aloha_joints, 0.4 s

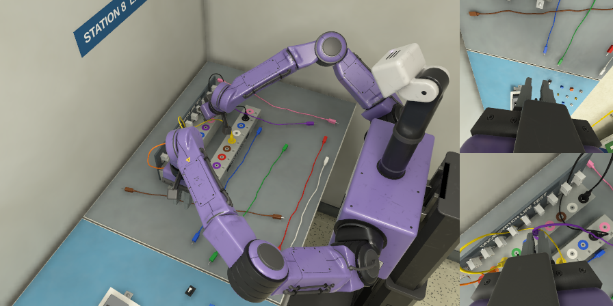R joints 126 17 46 85 -67 -75 112, 654 -162 135, 50 -28 -82, -50 -87 0, 11. L joints 137 42 57 94 -28 -111 -11, 519 238 232, 7 11 -99, -100 -2 -7, 21. Torso joints 700. Base. Camera 149 740 1149, 27 -59 -76, -91 -42 0
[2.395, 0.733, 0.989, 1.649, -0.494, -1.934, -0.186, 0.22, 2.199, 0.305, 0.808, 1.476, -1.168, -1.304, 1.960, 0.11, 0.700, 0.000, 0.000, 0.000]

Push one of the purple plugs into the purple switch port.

[2.395, 0.733, 0.989, 1.649, -0.494, -1.934, -0.186, 0.22, 2.200, 0.300, 0.795, 1.492, -1.181, -1.298, 1.986, 0.00, 0.700, 0.000, 0.000, 0.000]
